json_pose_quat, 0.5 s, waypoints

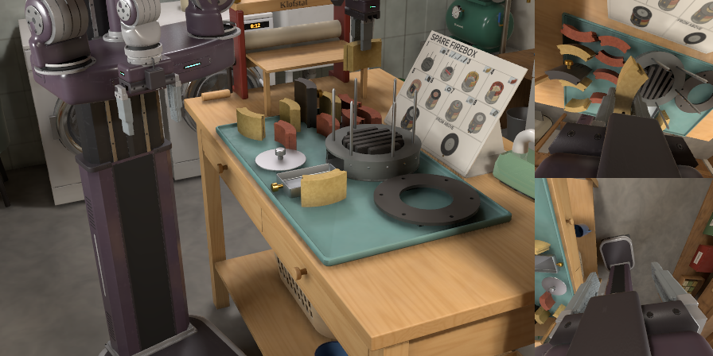R 326 -124 304, 0 0 -100, 0 -100 0, 94. L 167 580 289, -1 1 -100, 99 -17 -1, 31. Base. Camera 1483 -661 792, -74 51 -45, 59 81 -4
{"right": {"position": [0.326, -0.124, 0.304], "rotation": [0.001, 1.000, 0.000, -0.001], "gripper": 0.094}, "left": {"position": [0.167, 0.580, 0.289], "rotation": [0.006, -0.764, -0.645, 0.001], "gripper": 0.031}, "base": [0.000, 0.000, 0.000]}

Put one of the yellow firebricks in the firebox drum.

{"right": {"position": [0.326, -0.125, 0.304], "rotation": [0.000, 1.000, 0.000, -0.001]}, "left": {"position": [0.219, 0.578, 0.289], "rotation": [0.004, -0.916, -0.402, 0.000], "gripper": 0.021}, "base": [0.000, 0.001, 0.000]}
